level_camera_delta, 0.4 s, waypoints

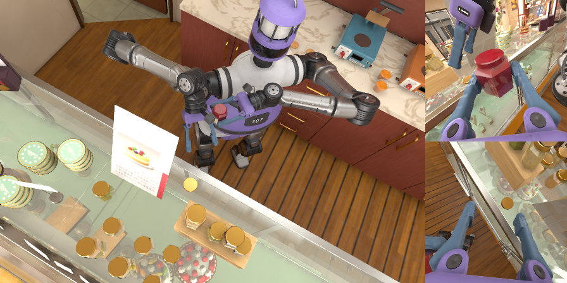R 51 892 360, 19 74 -64, -96 -1 -29, 75. L 108 915 480, -92 10 -38, -38 0 92, 55. Camera 2248, 9 92 38, 100 -10 0

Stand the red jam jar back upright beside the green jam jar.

R544446609503493501499 L500500500500500500490
